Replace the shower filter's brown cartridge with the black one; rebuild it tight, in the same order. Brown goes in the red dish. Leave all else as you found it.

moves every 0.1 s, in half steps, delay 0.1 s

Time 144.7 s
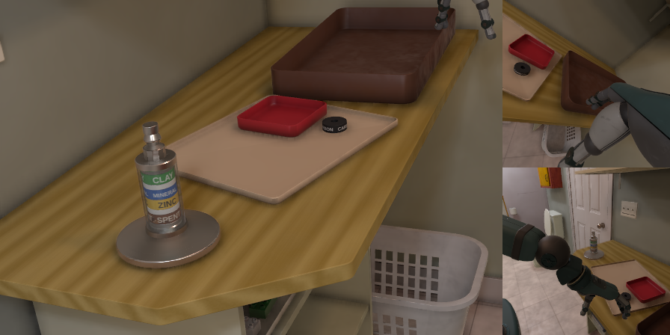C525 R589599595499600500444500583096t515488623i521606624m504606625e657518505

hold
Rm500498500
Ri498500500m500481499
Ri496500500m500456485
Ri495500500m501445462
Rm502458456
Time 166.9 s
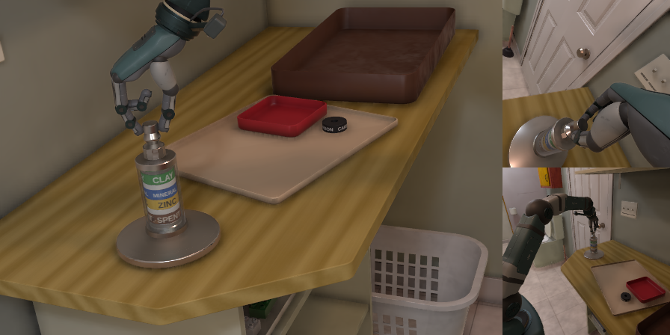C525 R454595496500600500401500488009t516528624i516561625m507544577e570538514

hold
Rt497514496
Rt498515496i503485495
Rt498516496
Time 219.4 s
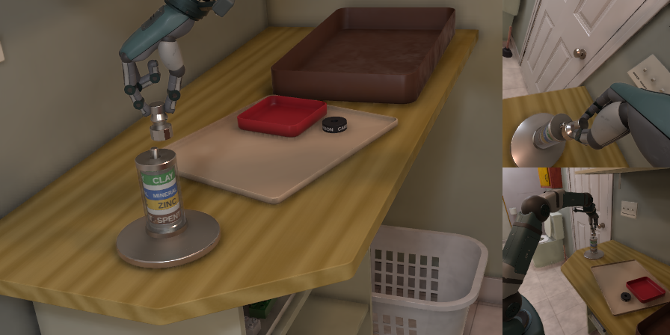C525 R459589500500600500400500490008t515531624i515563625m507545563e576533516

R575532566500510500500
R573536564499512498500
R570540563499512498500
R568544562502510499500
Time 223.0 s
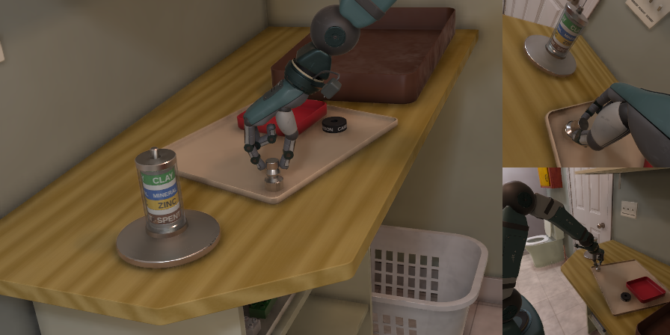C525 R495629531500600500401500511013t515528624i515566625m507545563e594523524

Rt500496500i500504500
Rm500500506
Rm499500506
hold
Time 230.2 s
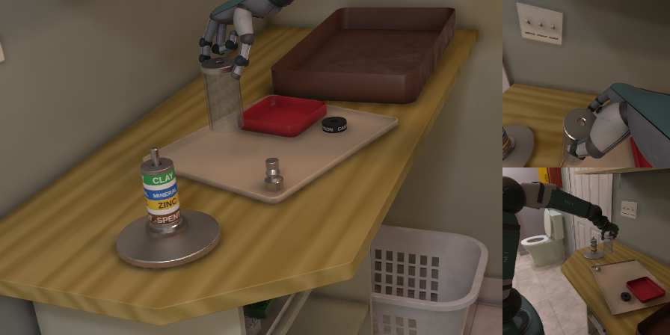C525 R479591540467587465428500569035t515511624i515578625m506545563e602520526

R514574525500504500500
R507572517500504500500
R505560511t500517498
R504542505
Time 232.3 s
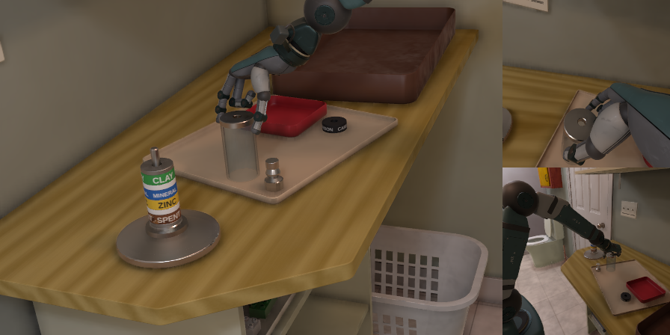C525 R482616547465588467430500572048t515503624i515590625m506543572e595523529

hold
R500482500m500500501
R500464500
R499454496
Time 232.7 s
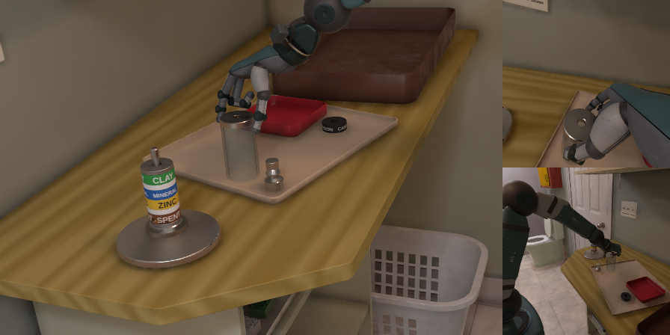C525 R482615547465588467430500572048t515504624i515590626m506544574e595522528

R492454488499498498500
R479458462499492498500
R465462437500486500500
R454468420500484500500
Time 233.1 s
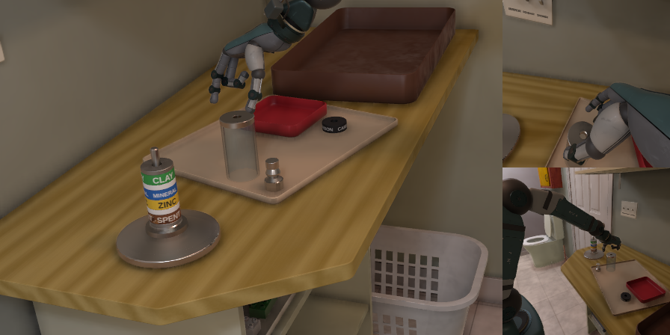C525 R481606545466588466429500571048t515504624i515590626m506544574e598521527

R449472411500482500500
R448476407501482502500
R447480405501482502500
R450484406500484500500
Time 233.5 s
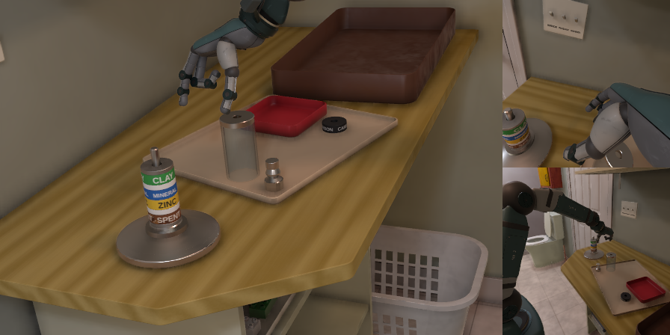C525 R470598525471588462420500560048t515504624i515590626m506544574e593523524

R451486410498486501500
R455490415498486501500
R459496422501488502500
R471508442501490502500
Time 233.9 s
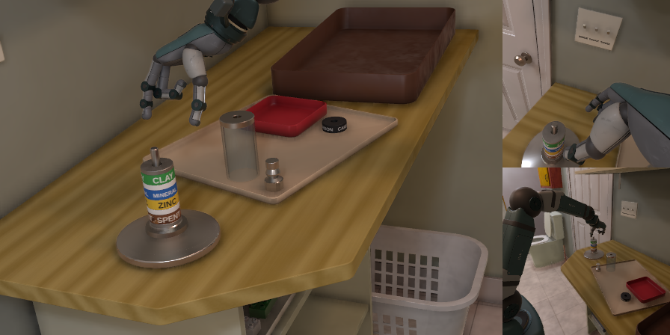C525 R461596508476588459414500551048t515504624i515590626m506544574e584528519

R481514464
R491510482498498501500
hold
hold
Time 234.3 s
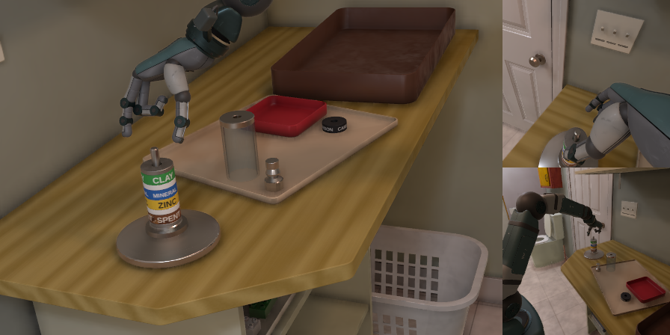C525 R455598497478588457411500546048t515504624i515590626m506544574e579531516

R502498499
hold
hold
R500516500t500505500i500496500
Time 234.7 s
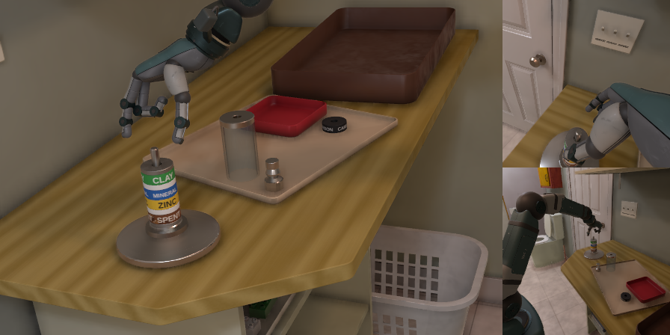C525 R455598496478588457411500546048t515504624i515590626m506544574e579531516

R500532500
R500548500i500496500
R500556500t500501500i500499500
R501548502t500506500i501494500m500500499
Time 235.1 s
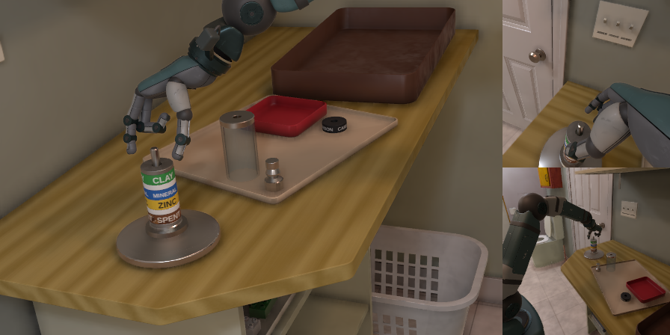C525 R455605496478588457411500546042t515508624i515586626m506544574e577532516

R501532502t500502500i500498500m500499500
R501514502t500508500i500492500m500500498
Rt500499500i500501500m500500501
Ri500502500
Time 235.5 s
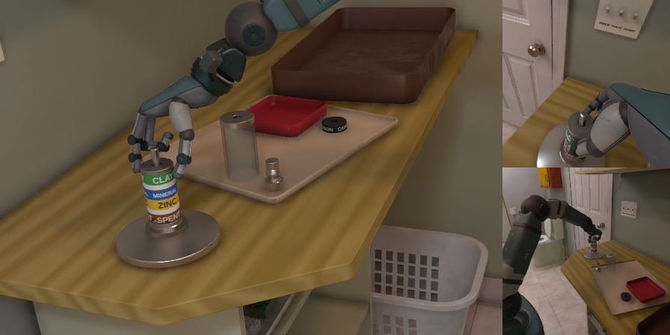C525 R455611496478588457411500546034t515513625i515580626m506543573e575534516

R500500500m500500501
Rt500504500i500495500
Ri500495500
hold
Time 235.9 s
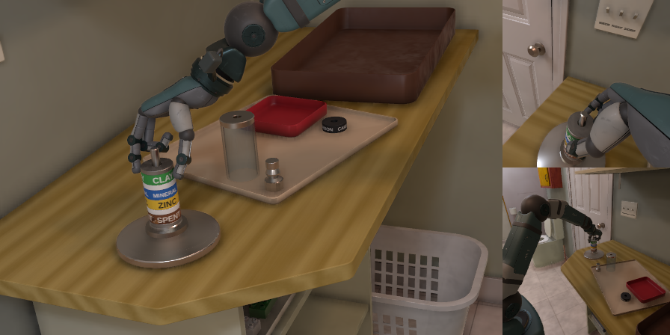C525 R455611496478588457411500546034t515513625i515580626m506543574e575534516

Rt500504500i500495500
Rt500504500i500494500
hold
Rt500501500
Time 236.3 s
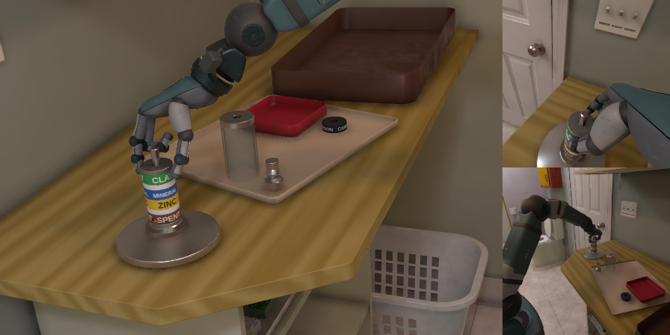C525 R455611496478588457411500546028t515516625i515575626m506543574e575534516

Rt500508499i501492499m500500498
Rt501514497i502486497m500500497
Rt501516497i502484496m500500497
R500498500t501517497i502483496m500500497
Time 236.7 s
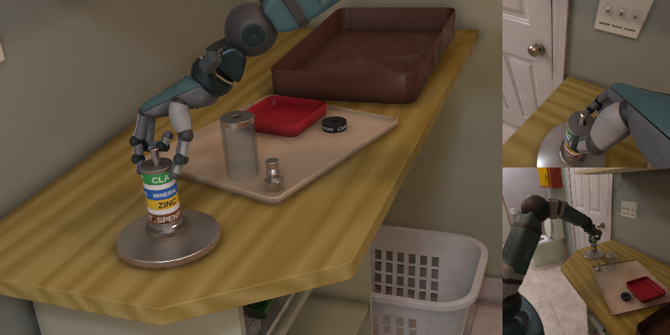C525 R455611496478588457411500546026t515518624i516573625m506543572e575534516

R500482500m500500497
R500464500i501484497m500500497
R501450502m500500497
R501442502
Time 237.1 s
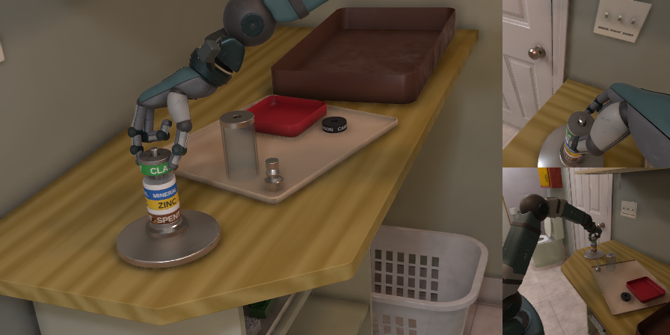C525 R455606496478588457411500546025t515518624i515573625m506543568e576533516

R503448503500500500500m500500497
R506458513500502500500
R513468538500506500500m500500497
R525480564500510500500
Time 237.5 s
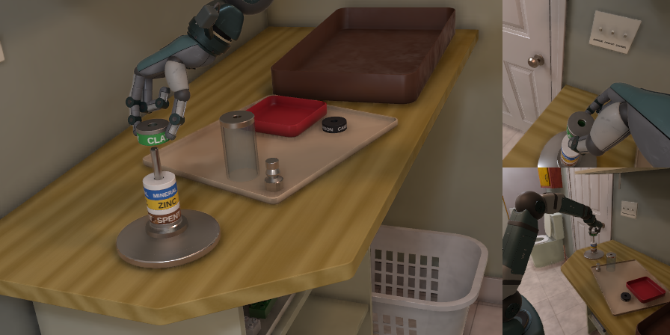C525 R456596499477588458412500547025t516518624i515573625m506544565e580531517

R532488582500514500500
R536494594500516500500m500501499
R537500600500516500500
R538502602502518499500
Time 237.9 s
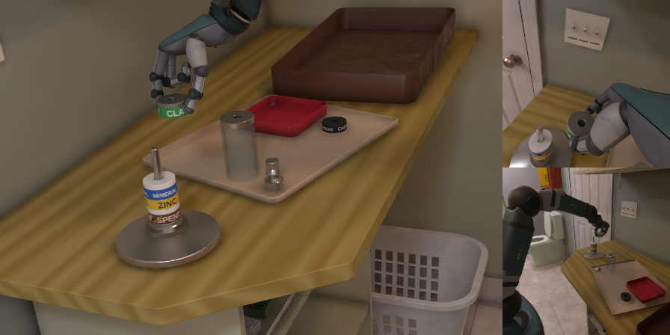C525 R462594517473588460417500556026t516518624i515573625m506544563e587526521

R538502602500518500500
R538506602499518498500
R537512600501518498500
R536520596502518499500
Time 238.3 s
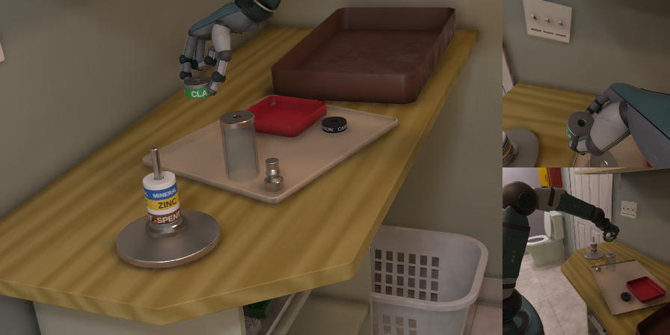C525 R470595539468588464426500567026t516518624i515573625m506544563e593523526

R534532590500516500500
R530540583500516500500
R526550574500514500500
R523558564500512500500
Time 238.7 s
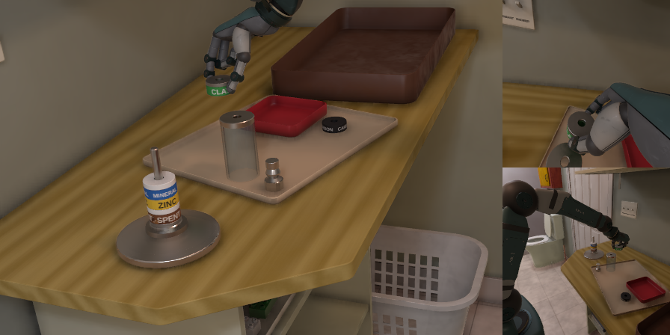C525 R477602557463588468435500576026t516518624i515573625m506544563e595523530

R521566550502510499500
R516570541502508499500
R511572530
R509574522500504500500
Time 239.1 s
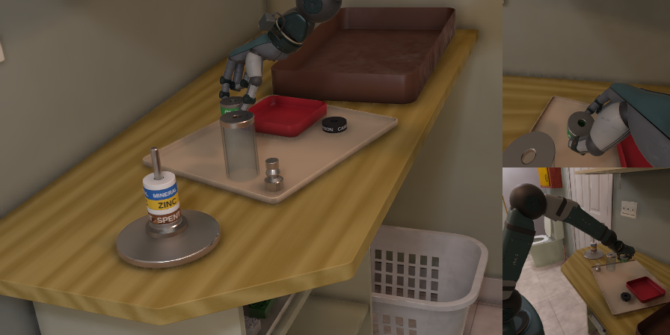C525 R481617567461588471440500580026t516518624i515573625m506544563e592525534

R506572515
R504564507500502500500
R501548504
R501532502
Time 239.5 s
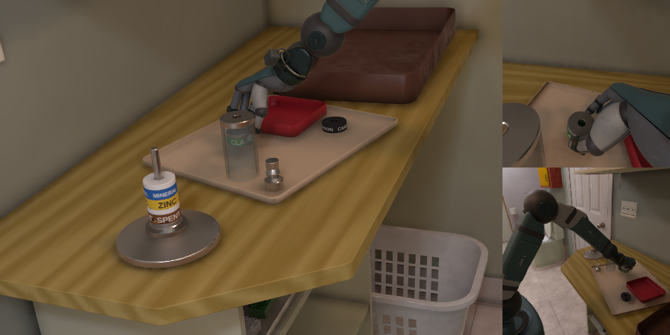C525 R482632569461588472441500581026t516518624i515573625m506544563e585529538

R502522501
R502518501
hold
R500502500
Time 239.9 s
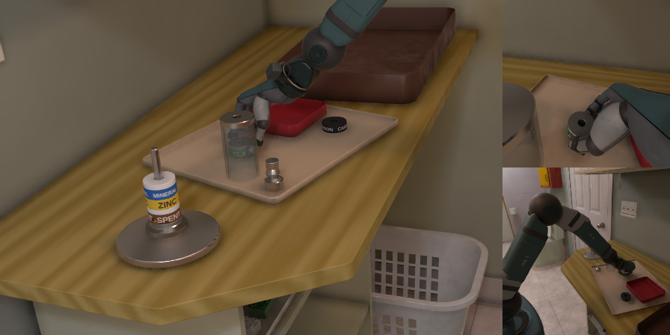C525 R482637570461588472442500581026t516518624i515573625m506544563e582531539

hold
hold
Rt500513498i502488498
Rt500504499i501496499
Rt500499500i500501500
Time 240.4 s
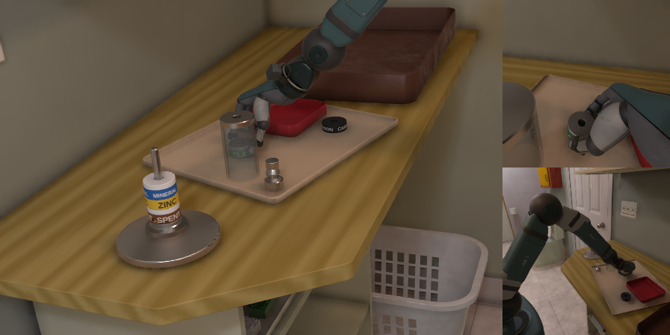C525 R482637570461588472442500581026t515518624i515573626m506544563e581532539

Rt500497500i499503500
Rt500495500i499505500
Rt500491500i500511500m500499505
Rt500494500i501508500m500500506
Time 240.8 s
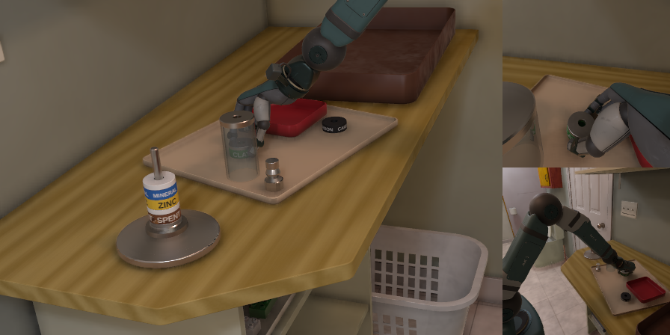C525 R482637570461588472442500581032t515514624i514577626m506544563e581532539

Rt500497500m500501507
Rm500500506
Rt500501500m500499505
hold
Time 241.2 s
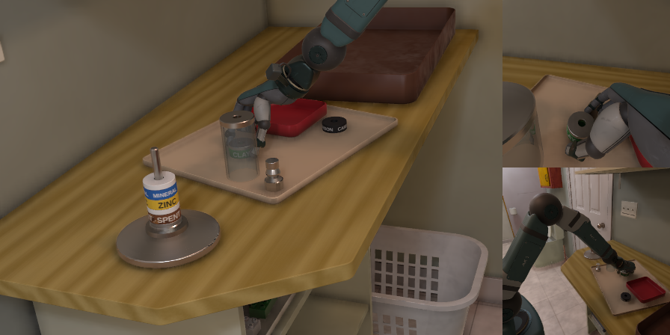C525 R482637570461588472442500581040t515509624i515584626m506544572e581532539

Rm500500502
hold
R500496500
R500482500
R498462501
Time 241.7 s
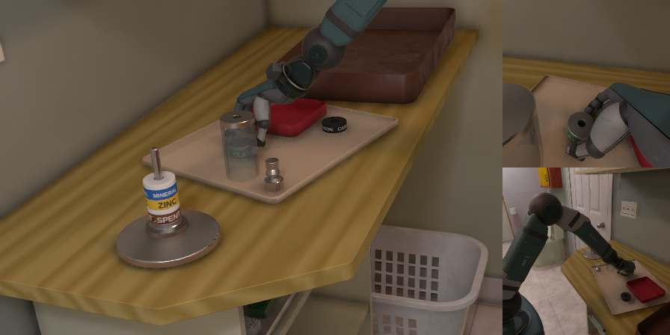C525 R482636569461588472442500581039t515510624i515584626m506544574e582531539

R499438498
R498420494
R496408487500496500500
R491402476500494500500
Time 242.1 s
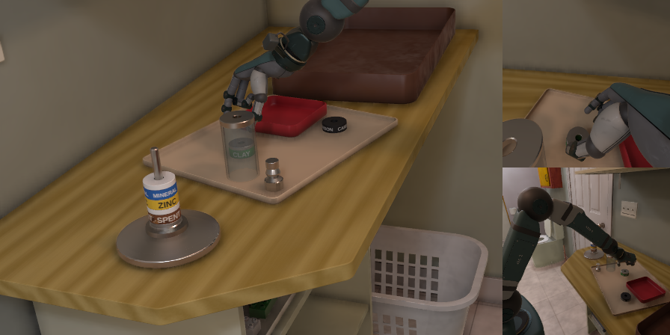C525 R482621569461588472441500581039t515510624i515584626m506544574e588527536

R484404461500492500500
R478410446500490500500
R474426431499486498500
R468442418500484500500
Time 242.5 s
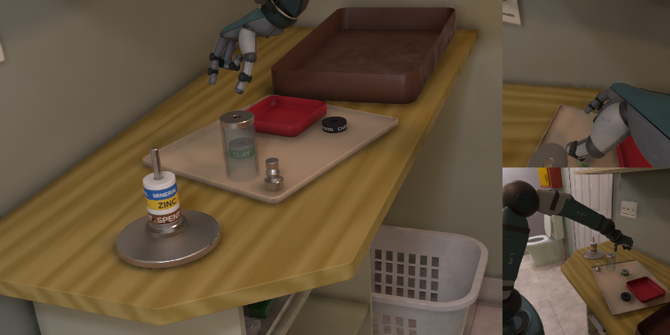C525 R478601559463588469436500577039t515510624i515584626m506544574e596523531

R463460407500482500500
R463474400500480500500
R462486397500480500500
R462494397498482501500
